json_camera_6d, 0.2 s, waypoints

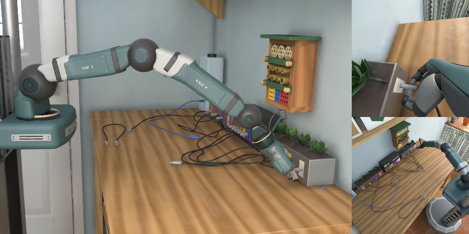R 368 169 1288, 61 46 65, 15 74 -66, 1, tips 18 36 106, 18 58 108, 7 45 63. Base. Camera 479, 2 -97 -22
{"arm": {"position": [0.368, 0.169, 1.288], "rotation": [0.781, -0.498, -0.377, 0.150, 0.736, -0.661], "gripper": 0.001, "thumb": [0.018, 0.036, 0.106], "index": [0.018, 0.058, 0.108], "middle": [0.007, 0.045, 0.063]}, "base": [0.000, 0.000, 0.000]}

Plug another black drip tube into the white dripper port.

{"arm": {"position": [0.370, 0.168, 1.288], "rotation": [0.780, -0.500, -0.377, 0.152, 0.735, -0.661], "gripper": 0.000, "thumb": [0.021, 0.061, 0.088], "index": [0.025, 0.033, 0.089], "middle": [0.007, 0.045, 0.063]}, "base": [0.000, 0.000, 0.000]}
